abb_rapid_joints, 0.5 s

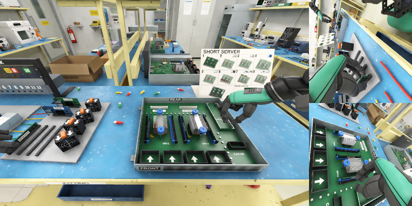R joints 114 86 -98 120 106 -61 -19, 445 -265 131, -1 0 -100, 64 77 0, 8, tips 14 35 124, 23 58 125, 6 59 126, -10 40 66, -22 40 59. L joints 96 101 -99 82 140 -74 -135, 397 542 37, 50 -2 -87, 5 100 1, 14, tips 14 -33 124, 24 -61 125, 6 -62 125, -10 -40 66, -21 -39 60. Torso joints 218. Base. Camera 160 0 430, 79 0 -62, 0 -100 0
T_ROB_R: MoveAbsJ [113.7,86.2,-97.7,119.5,106.1,-60.6,-19.5], vmax, fine, tool0;
T_ROB_R: g_MoveTo 8.5;
T_ROB_R: Set_thumb [14.4,35.4,124.4];
T_ROB_R: Set_index [23.1,58.3,125.4];
T_ROB_R: Set_middle [6.4,59.4,125.5];
T_ROB_R: Set_ring [-9.7,40.3,65.9];
T_ROB_R: Set_little [-21.8,39.6,59.2];
T_ROB_L: MoveAbsJ [95.7,101.3,-98.9,81.9,139.5,-73.9,-135.0], vmax, fine, tool0;
T_ROB_L: g_MoveTo 14.1;
T_ROB_L: Set_thumb [14.5,-32.5,124.2];
T_ROB_L: Set_index [23.6,-61.5,125.3];
T_ROB_L: Set_middle [6.0,-61.7,125.4];
T_ROB_L: Set_ring [-9.7,-39.9,65.8];
T_ROB_L: Set_little [-21.1,-38.7,59.9];
Set_torso [217.9];
Set_base [0.0,0.0,0.0];

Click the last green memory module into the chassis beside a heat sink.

T_ROB_R: MoveAbsJ [107.2,66.0,-95.7,101.3,121.4,-59.8,-35.4], vmax, fine, tool0;
T_ROB_R: g_MoveTo 15.0;
T_ROB_R: Set_thumb [15.1,31.4,124.4];
T_ROB_R: Set_index [24.1,61.3,125.4];
T_ROB_R: Set_middle [6.4,61.4,125.5];
T_ROB_R: Set_ring [-9.7,40.2,65.1];
T_ROB_R: Set_little [-21.6,39.6,59.3];
T_ROB_L: g_MoveTo 0.5;
T_ROB_L: Set_thumb [15.2,-39.6,124.3];
T_ROB_L: Set_index [23.6,-53.4,125.4];
T_ROB_L: Set_middle [6.0,-53.5,125.5];
T_ROB_L: Set_ring [-9.7,-40.4,65.9];
T_ROB_L: Set_little [-20.8,-38.7,59.9];
Set_base [0.0,0.1,0.0];
